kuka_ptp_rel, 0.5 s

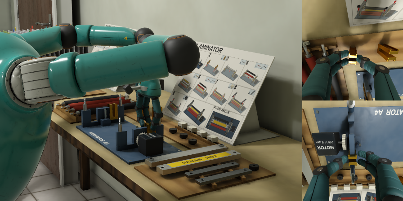R joints 119 65 -79 119 99 -84 -12, 442 -118 874, 1 2 -100, -2 100 2, 24, tips 0 -21 145, 12 20 147, -12 20 146. L joints 112 59 -75 83 -85 90 -51, 592 183 858, -1 0 -100, -16 -99 0, 15, tips 0 16 146, 12 -16 147, -12 -16 147. Torso joints 364. Base. Camera -274 -1378 1308, 48 84 -24, 87 -50 0

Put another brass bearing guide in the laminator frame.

R: PTP_REL {A1 0.64, A2 0.19, A3 0.55, A4 -0.14, A5 0.89, A6 -0.71, A7 -0.12}
R: GRIP(28.4)
L: PTP_REL {A1 0.61, A2 0.17, A3 0.30, A4 -0.06, A5 0.38, A6 0.77, A7 -0.03}
L: GRIP(0.0)
L: SET_thumb({thumb_x 0.0, thumb_y -12.0, thumb_z -6.0})
L: SET_index({index_x 0.0, index_y 8.2, index_z -4.4})
L: SET_middle({middle_x 0.0, middle_y 9.6, middle_z -4.5})
